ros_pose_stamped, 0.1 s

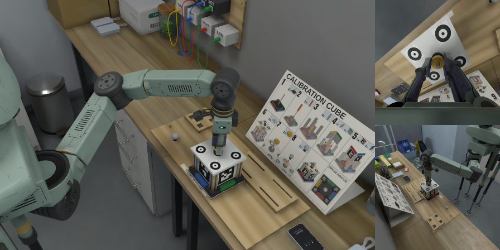R 736 -29 169, 0 0 -100, 54 84 0, 27. Base. Camera 250 -649 985, 37 63 -68, 86 -50 1
pose: {position: {x: 0.7360, y: -0.0289, z: 0.1687}, orientation: {x: 0.279, y: 0.960, z: 0.002, w: 0.001}}
gripper: {position: 0.0272}
base: {forward: 0.0000, left: 0.0000, turn_left: 0.000}

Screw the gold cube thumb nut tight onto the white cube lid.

pose: {position: {x: 0.7352, y: -0.0285, z: 0.1688}, orientation: {x: 0.190, y: 0.982, z: 0.002, w: 0.001}}
gripper: {position: 0.0384}
